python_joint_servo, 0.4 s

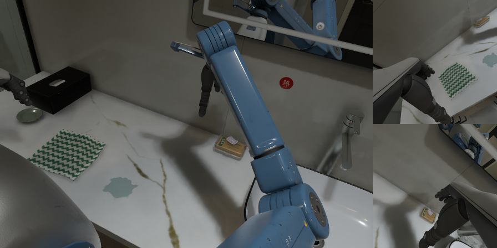R joints 59 18 -44 99 29 -102 46, 816 -59 299, 0 0 -100, 100 0 0, 136, tips 21 -15 175, 30 148 177, 6 149 178, -18 150 173, -40 147 146. L joints -19 49 41 144 60 -96 21, 447 472 261, 0 0 -100, -100 0 0, 136, tips 21 15 175, 30 -148 177, 6 -149 178, -18 -150 173, -40 -147 146. Torso joints 426. Camera 52 -279 811, 73 29 -62, 43 -90 9
right.servo_j([1.032, 0.319, -0.768, 1.725, 0.499, -1.773, 0.796])
right.gripper.move(0.136)
right.move_thumb(0.021, -0.015, 0.175)
right.move_index(0.030, 0.148, 0.177)
right.move_middle(0.006, 0.149, 0.178)
right.move_ring(-0.018, 0.150, 0.173)
right.move_little(-0.040, 0.147, 0.146)
left.servo_j([-0.323, 0.853, 0.708, 2.519, 1.046, -1.669, 0.373])
left.gripper.move(0.136)
left.move_thumb(0.021, 0.015, 0.175)
left.move_index(0.030, -0.148, 0.177)
left.move_middle(0.006, -0.149, 0.178)
left.move_ring(-0.018, -0.150, 0.173)
left.move_little(-0.040, -0.147, 0.146)
torso.move(0.426)

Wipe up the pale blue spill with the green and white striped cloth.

right.servo_j([1.032, 0.320, -0.768, 1.725, 0.500, -1.774, 0.795])
left.servo_j([-0.323, 0.856, 0.694, 2.502, 1.061, -1.646, 0.333])
